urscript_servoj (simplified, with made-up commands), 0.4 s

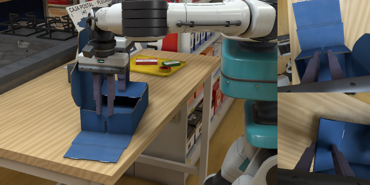R joints 96 15 -102 92 95 -80 77, 444 -23 77, 1 -1 -100, 1 100 -1, 43. L joints 97 44 -105 106 92 -79 -29, 447 190 75, 1 -1 -100, 100 -1 2, 22. Torso joints 336. Base. Camera 136 1190 533, 19 -91 -36, -98 -21 -1
right: servoj([1.6732, 0.2587, -1.7786, 1.6027, 1.6584, -1.3955, 1.3363])
right: rq_move(169)
left: servoj([1.7009, 0.7638, -1.8261, 1.8477, 1.6105, -1.3748, -0.5098])
left: rq_move(211)
set_torso([0.336])
set_base([0.000, 0.000, 0.0000])

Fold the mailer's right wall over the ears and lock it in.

right: servoj([1.6183, 0.2777, -1.8088, 1.5996, 1.6114, -1.3501, 1.3188])
right: rq_move(218)
left: servoj([1.6746, 0.7576, -1.8410, 1.8236, 1.6007, -1.3558, -0.5251])
left: rq_move(204)
set_torso([0.335])
set_base([0.000, 0.000, 0.0001])
